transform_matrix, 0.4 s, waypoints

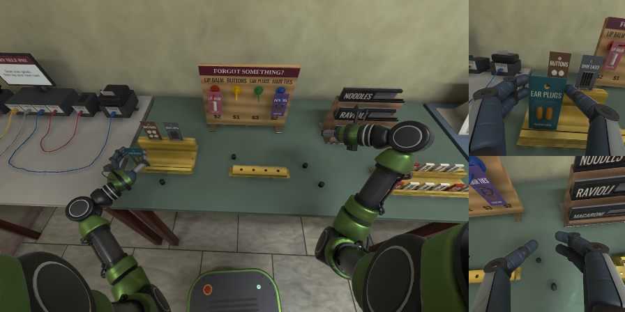R 551 -369 203, 70 -6 -71, -9 -100 0, 26, tips 0 -22 145, 12 21 146, -12 21 146. L 562 349 124, 100 -9 0, -9 -100 0, 53, tips 0 36 146, 12 -35 146, -12 -35 147. Base. Head -3 54. Camera 106 -4 703, 59 -3 -81, -5 -100 0
right matrix: 0.707 -0.090 0.701 0.551 -0.062 -0.996 -0.065 -0.369 0.704 0.002 -0.710 0.203; gripper: 0.026; thumb: 0.000 -0.022 0.145; index: 0.012 0.021 0.146; middle: -0.012 0.021 0.146
left matrix: -0.003 -0.089 0.996 0.562 0.001 -0.996 -0.089 0.349 1.000 0.001 0.003 0.124; gripper: 0.053; thumb: 0.000 0.036 0.146; index: 0.012 -0.035 0.146; middle: -0.012 -0.035 0.147
base: 0.000 0.000 0.000
head: -0.048 0.939

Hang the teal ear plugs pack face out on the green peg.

right gripper: 0.027
left matrix: -0.004 -0.089 0.996 0.563 0.002 -0.996 -0.089 0.275 1.000 0.001 0.004 0.185; gripper: 0.039; thumb: 0.000 0.030 0.145; index: 0.012 -0.030 0.146; middle: -0.012 -0.030 0.146
